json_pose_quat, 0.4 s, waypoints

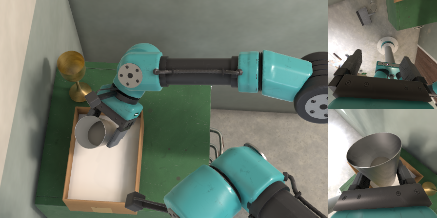R 850 95 189, 18 75 -63, 97 -23 1, 63. L 563 244 396, 0 0 -100, 0 -100 0, 94. Camera 539 415 1285, 18 -36 -92, -89 -45 1
{"right": {"position": [0.850, 0.095, 0.189], "rotation": [0.263, -0.707, -0.562, -0.339], "gripper": 0.063}, "left": {"position": [0.563, 0.244, 0.396], "rotation": [0.001, 1.000, 0.000, 0.000], "gripper": 0.094}}

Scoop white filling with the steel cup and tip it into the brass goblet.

{"right": {"position": [0.892, 0.072, 0.204], "rotation": [0.332, -0.760, -0.392, -0.397], "gripper": 0.053}}
